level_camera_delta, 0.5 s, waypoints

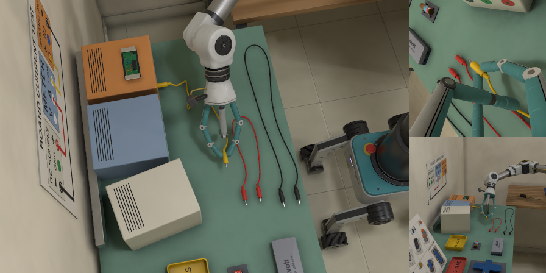R 22 1280 462, 8 73 -68, -10 68 72, 37, tips 0 53 155, 10 5 201, -9 6 201. Camera 1351, -2 93 37, 100 2 0

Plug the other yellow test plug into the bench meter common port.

R466500560499572500485t500500500i487498496m513499496
